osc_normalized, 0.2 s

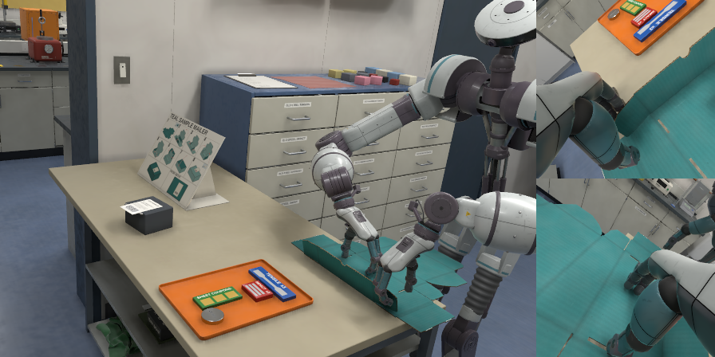R 557 20 23, 0 1 -100, -12 99 1, 90, tips 21 2 154, 30 113 154, 6 113 155. L 624 244 62, -21 2 -98, -98 8 21, 55, tips 21 -21 153, 30 -96 155, 6 -96 155. Base. Camera 1571 1039 759, -51 -79 -33, -85 51 9

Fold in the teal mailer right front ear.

[0.000, 0.000, 0.000, 0.000, 0.000, 0.000, -0.45, -0.001, 0.007, 0.002, 0.000, 0.000, 0.000, 0.000, 0.000, 0.000, -0.142, -0.063, 0.033, 0.000, 0.000, 0.000, 0.08, 0.000, 0.000, 0.000, 0.000, 0.000, 0.000, 0.000, 0.000, 0.000, 0.000, 0.000, 0.000]
